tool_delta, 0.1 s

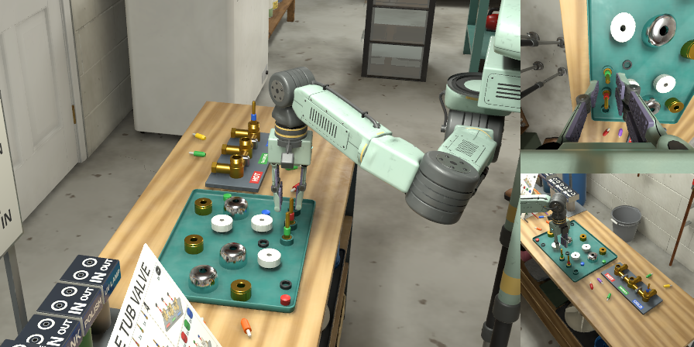R 67 760 1304, 0 100 0, -99 0 12, 28. Camera 869, 1 47 88, 100 -1 0

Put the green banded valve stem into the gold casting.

R500500522
